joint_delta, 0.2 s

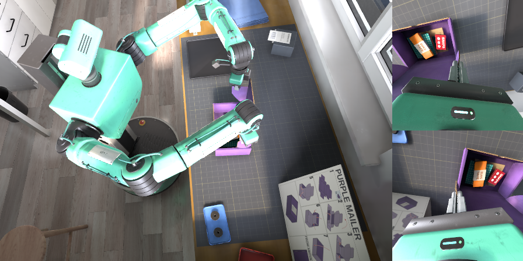R joints 115 9 -106 65 117 -89 11, 682 -10 200, 2 1 -100, -67 74 -1, 2. L joints 110 43 -91 96 105 -100 55, 594 222 201, 2 1 -100, 0 100 1, 2. Torso joints 477. Base. Camera 700 -398 1101, -21 37 -90, 94 33 -8

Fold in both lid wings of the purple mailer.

R514505489533508529660498 L516492481513500520655498 T499 B500500500
